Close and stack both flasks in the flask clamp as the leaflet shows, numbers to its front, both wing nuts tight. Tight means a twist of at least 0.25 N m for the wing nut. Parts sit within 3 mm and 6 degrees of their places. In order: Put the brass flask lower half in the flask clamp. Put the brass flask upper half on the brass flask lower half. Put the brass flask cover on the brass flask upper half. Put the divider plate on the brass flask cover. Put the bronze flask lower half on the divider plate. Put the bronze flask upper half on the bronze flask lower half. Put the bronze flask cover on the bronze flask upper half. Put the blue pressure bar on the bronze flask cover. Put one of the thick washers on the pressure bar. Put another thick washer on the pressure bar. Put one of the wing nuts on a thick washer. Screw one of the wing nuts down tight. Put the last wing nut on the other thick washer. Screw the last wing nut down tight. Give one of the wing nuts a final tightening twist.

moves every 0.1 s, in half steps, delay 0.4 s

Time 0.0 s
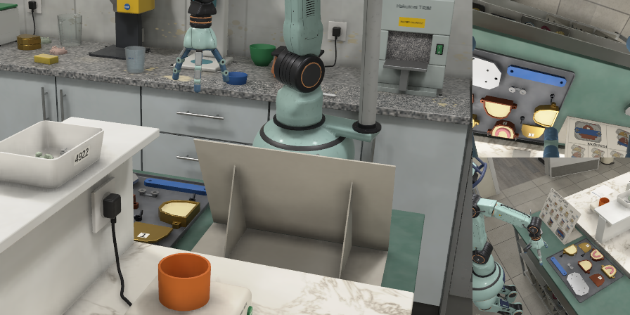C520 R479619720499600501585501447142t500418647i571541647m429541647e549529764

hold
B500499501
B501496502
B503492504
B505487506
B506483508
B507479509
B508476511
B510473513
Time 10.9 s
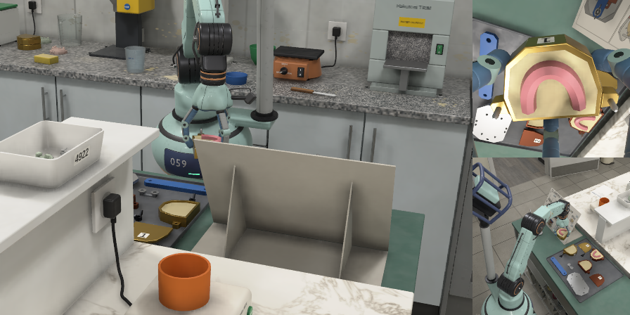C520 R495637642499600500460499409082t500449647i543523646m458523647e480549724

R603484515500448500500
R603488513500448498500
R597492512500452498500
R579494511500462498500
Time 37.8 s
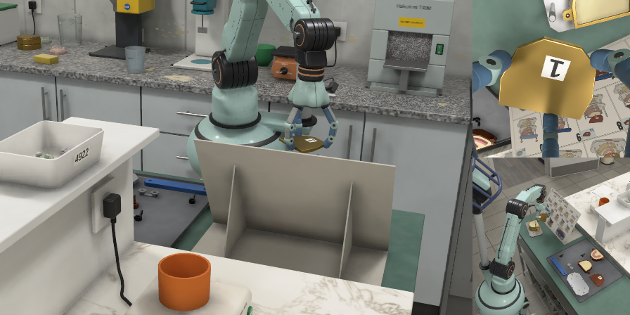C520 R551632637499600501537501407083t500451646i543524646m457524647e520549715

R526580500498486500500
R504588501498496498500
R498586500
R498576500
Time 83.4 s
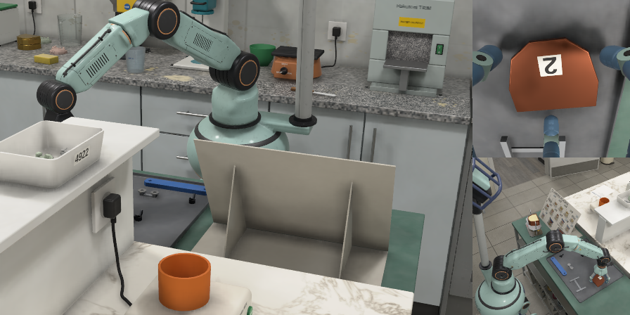C520 R394680658499600500441499581100t500442646i550529646m450529647e450577711

Rt500513500i489494500m510494500
Ri489494500m510494500
Rt500502500i491494500m510494500
Rt500502500i491494499m510494499
Rt500512498i480488496m520488496
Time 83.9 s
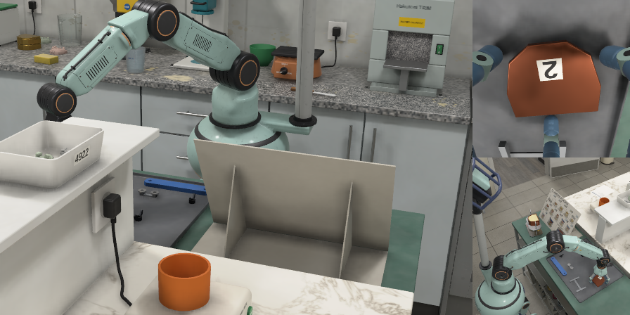C520 R394681658499600500441499581094t500446646i547528646m452528647e450577711

Rt500521496i471484492m529484492
hold
Rt500520497m528484493
Ri472483492
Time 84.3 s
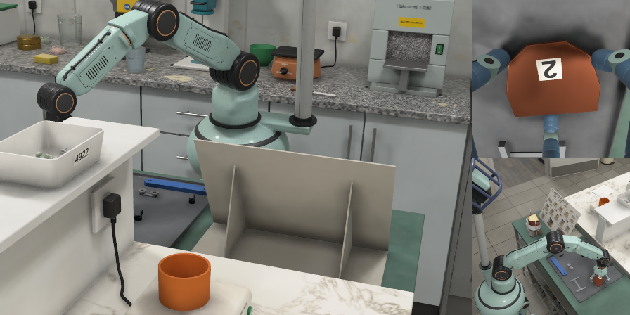C520 R394681658499600500441499581083t500450646i542525646m457525646e450577711

hold
R500496500m528483493
R500476500
R502448498500498500500
R514418498500482500500
R533400497500464500500
R562410494500452500500
R586434492500446500500
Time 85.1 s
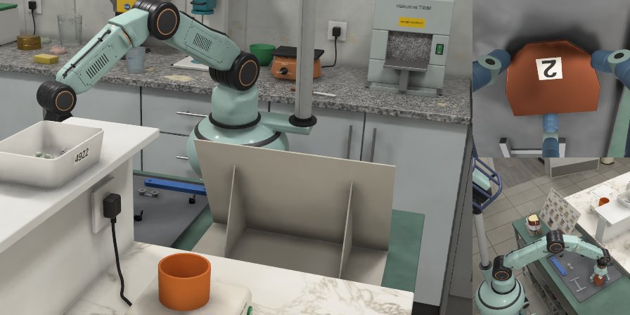C520 R394676658499600500440499580083t500450646i542524646m457524647e451574712

R601452490500446500500
R607462489500448498500
R609468488502450498500
R609470488502450498500
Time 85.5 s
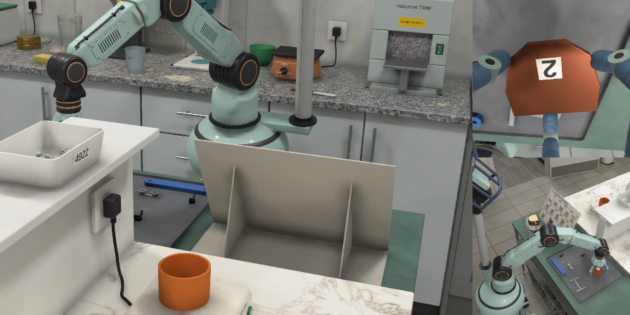C520 R407659657499600500417499556083t500450646i542524646m457523647e461561716

R609472490500450498500i473482493m527485493
R609474490500452498500
R611474490500452500500
R609474490500452500500
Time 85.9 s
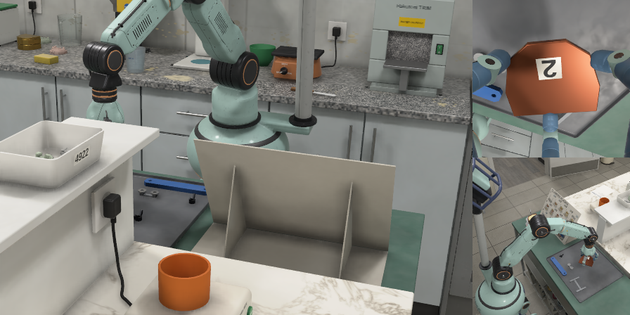C520 R430652654499600500402499520083t500449646i542524646m457523647e474551719

R609474490500452498500
R609474490500452498500
R609474488500452498500
R609474488500452498500
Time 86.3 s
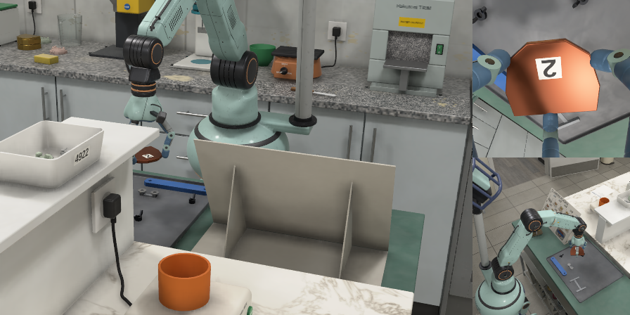C520 R454647651498600500401498484083t500449646i543524647m458523647e485545722

R609472490500452498500
R607474489500452498500
R609474488500452500500
R609474488500452500500
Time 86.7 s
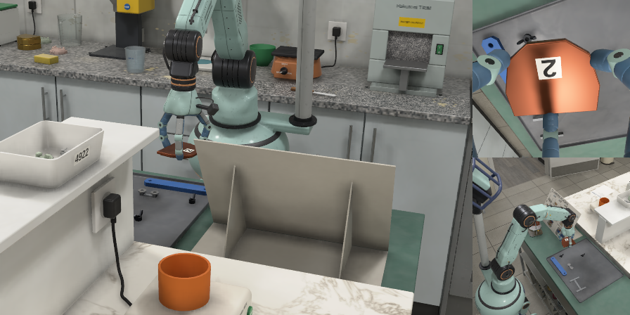C520 R478642648499600499414499449083t500449646i543524647m458523647e494542725

R609476490500452498500
R611480490500450498500
R611482490500450498500
R609486490500452498500
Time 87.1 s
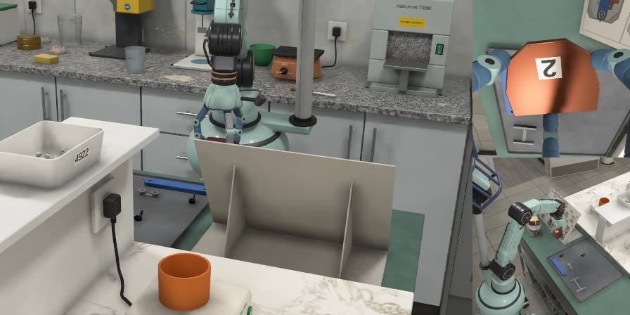C520 R501637645499600499438499422083t500449646i543523647m458523647e501541725

R609488490500452500500i473482492m526484493
R609490490500452500500
R611492488500452498500
R609496488500452498500
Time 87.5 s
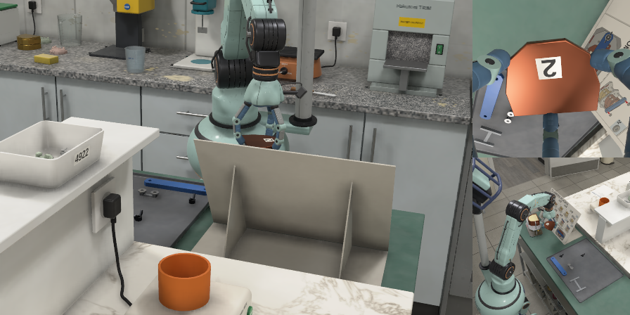C520 R525634642499600500471499404083t500449646i543523647m458524647e509543723

R609496490500452498500
R607502491500454500500
R593526491498460500500
R574552492498468498500
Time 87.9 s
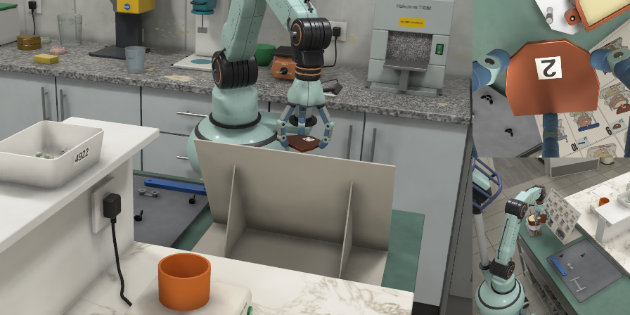C520 R549633639499600500507500400083t500449647i543523647m458523647e519548717

R539560496500482498500
R510552500
R498530500
hold
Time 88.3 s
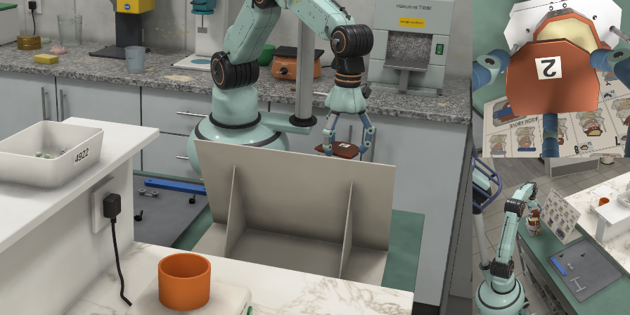C520 R570639637499600500537500407083t500449647i543523647m458523647e530556711

hold
hold
R498500500
R498506498m525483493
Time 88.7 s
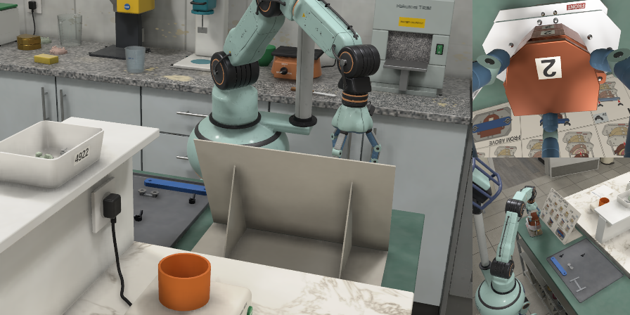C520 R572647636499600500540500408083t500449647i543523647m458523647e531559709

R500512498
R500512498
R500506500
hold
hold
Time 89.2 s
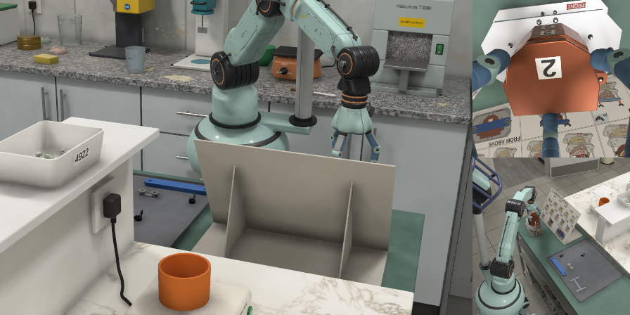C520 R571648636500600500539500408083t500449647i543523647m457523647e531559708

R500502500t500511499i486491498m513492498
Rt500501500i500500501m500500501
Rt500498500i502501500m498501500
Rt500496500i503502500m497502500
Rt500494500i506504500m493504500
Rt500494500i506504500m494505500
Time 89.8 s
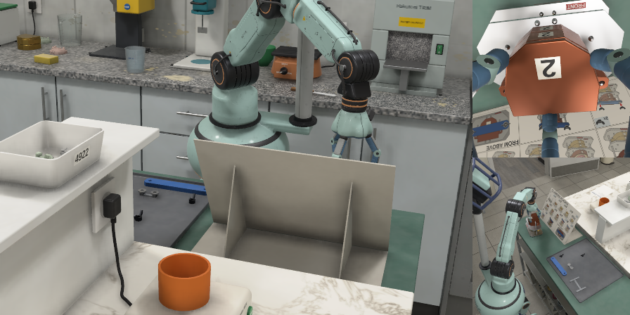C520 R572650636500600500539500408086t500447647i544524647m456523647e532560708

Rt500499500i503503500m497503500
hold
Rm500501500
hold
hold
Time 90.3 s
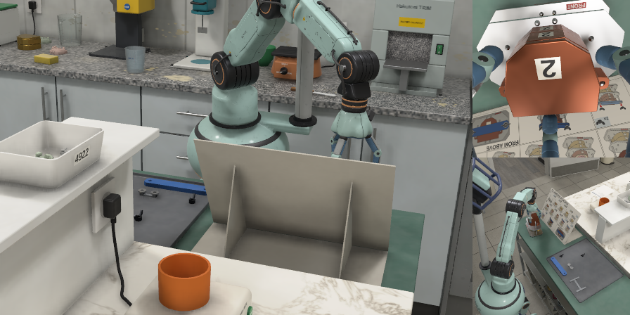C520 R572650636500600500539500408099t500441647i550528647m450528647e532560708

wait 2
Rt500496501i503502500m497502500
Rt500489502i510506501m490506501
Rt500480501i517510501m483510501
Rt500482499i517510499m483510499
Rt500490499
Rt500493499i505503499
Rt500496499
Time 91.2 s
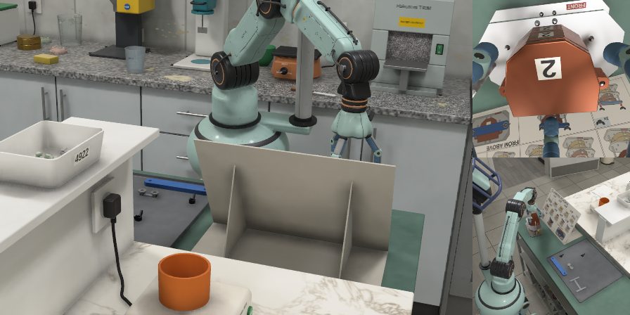C520 R572650636500600500539500408123t500430648i560534648m440535648e532560708

Rt500499499
R500496500
R500476500
R498452502t500502500i499499500m501499500
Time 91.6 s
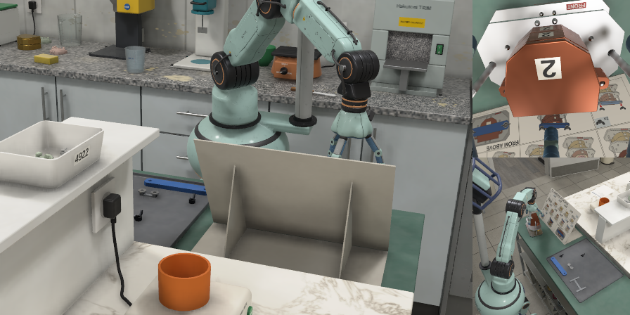C520 R572650636500600500539500408142t500417647i571541647m430541647e532560708

R485434506500502500500
R470430511500504500500t500504500i496498500m503498500
R450454520500508500500t500507502i492496503m508496503
R435484526502510500500t500504500i497499500m503498500
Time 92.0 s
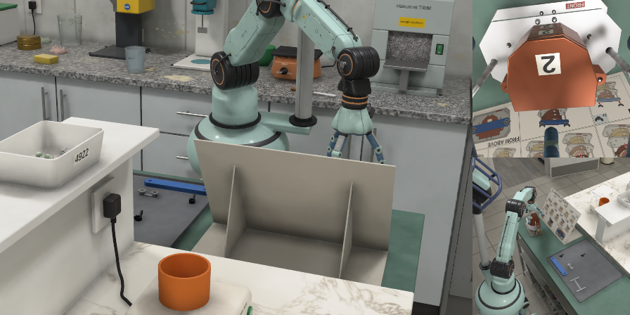C520 R571645636500600500539500408142t500419646i571541647m430540647e531558709

R429498527502512500500t500503501i496498501m505497501
R429500527500512500500t500509502i488493503m512493503
R429500527500512500500t500502500i499499499m501500499
R429500527500512500500t500501499i501501498m499501498
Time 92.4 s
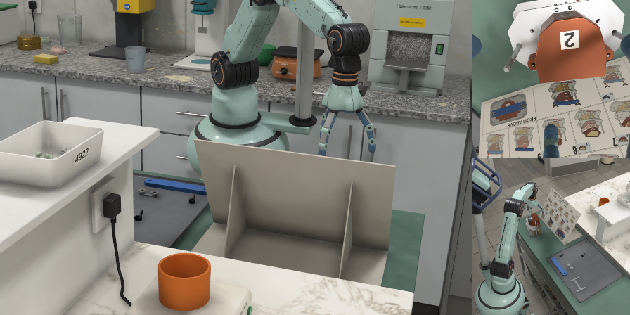C520 R562635640500600500535500406134t500425647i565538648m436537648e524550715

R429502527502512500500t500499498i504502497m497502497
R431504527502512502500t500502499i500500499m500500499
R431506527500510502500t500504499i498499499m503498499
R433508525500510500500t500505500i497498500m503498500
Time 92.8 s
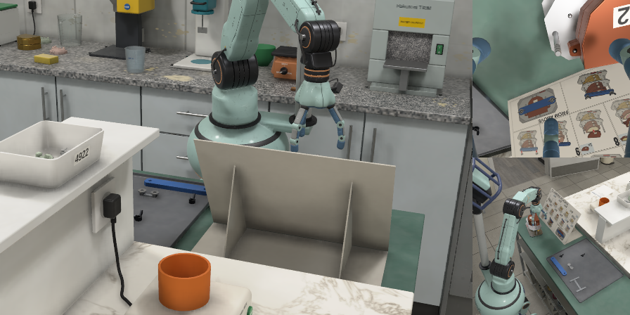C520 R546635646500600499526499403124t500429648i561535648m440535648e515543723

R431510525502512500500t500504500i497498500m504498500
R431512525502512502500i496498500m504498500
R431514527500512502500m504498500
R433514525500512500500t500502500i496498500m504498500
